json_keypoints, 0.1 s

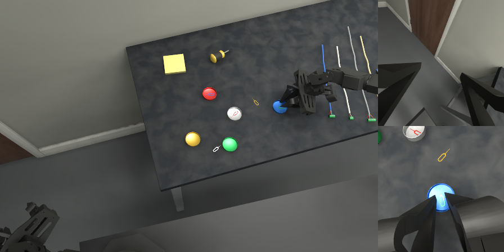R 474 -116 828, 10 46 -88, 98 -20 1, 15. L 228 661 1057, 63 41 -66, 61 -78 10, 66. Camera 56 298 1804, 38 -8 -92, -22 -98 -1
{"right": {"points": [462.0, -171.4, 934.3, 456.5, -112.7, 828.3, 490.8, -119.6, 828.5]}, "left": {"points": [153.1, 612.1, 1136.4, 254.7, 627.4, 1061.1, 201.9, 694.7, 1052.6]}}

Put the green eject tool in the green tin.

{"right": {"points": [461.9, -170.8, 932.1, 456.6, -112.2, 826.1, 490.9, -119.3, 826.2]}, "left": {"points": [153.1, 612.1, 1136.5, 254.8, 627.4, 1061.2, 202.0, 694.8, 1052.7]}}
